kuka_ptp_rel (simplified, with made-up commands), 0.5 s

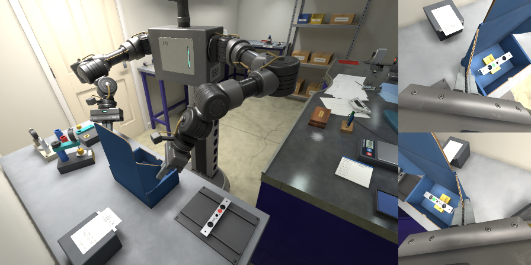R joints 78 15 -75 95 -68 -36 -61, 621 13 180, 52 38 -76, 59 -80 0, 2. L joints 88 52 -95 92 -48 3 -97, 639 298 158, 40 -42 -81, -73 -68 -1, 2. Torso joints 845. Base. Camera 919 635 597, -69 -45 -56, -53 85 -3

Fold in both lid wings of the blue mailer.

R: PTP_REL {A1 6.43, A2 -9.73, A3 -9.38, A4 -2.62, A5 -10.65, A6 -6.62, A7 33.87}
R: GRIP(0.3)
L: PTP_REL {A1 -1.01, A2 -1.05, A3 1.25, A4 10.86, A5 -3.07, A6 -19.21, A7 24.68}
L: GRIP(0.0)
